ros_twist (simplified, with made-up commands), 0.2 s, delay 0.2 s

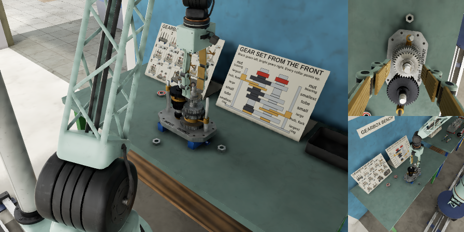R 661 279 229, 0 0 -100, -100 -1 0, 73. Camera -160 -394 798, 61 57 -55, 69 -73 0

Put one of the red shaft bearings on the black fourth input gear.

twist: {linear: {x: 0.090, y: 0.199, z: 0.050}, angular: {x: 0.01, y: -0.03, z: 0.00}}
gripper: {position: 0.067}
